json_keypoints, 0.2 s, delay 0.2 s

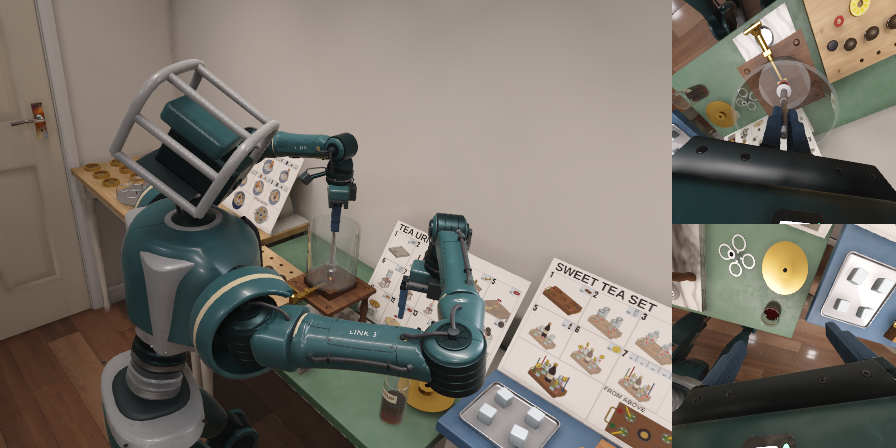R 439 -233 285, 0 1 -100, 67 -74 0, 110. L 423 130 332, 0 0 -100, 48 88 0, 9. Base. Camera -192 -808 907, 49 74 -45, 85 -52 7
{"right": {"points": [438.0, -233.7, 405.3, 394.9, -184.9, 285.4, 482.2, -281.3, 285.3]}, "left": {"points": [422.6, 130.4, 452.5, 429.5, 143.2, 332.4, 415.6, 117.6, 332.5]}, "base": [0.0, 0.0, 0.000]}

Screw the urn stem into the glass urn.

{"right": {"points": [438.6, -233.5, 405.4, 395.5, -184.7, 285.5, 482.8, -281.1, 285.3]}, "left": {"points": [422.7, 129.1, 449.4, 433.5, 148.3, 329.6, 412.8, 110.7, 329.3]}}
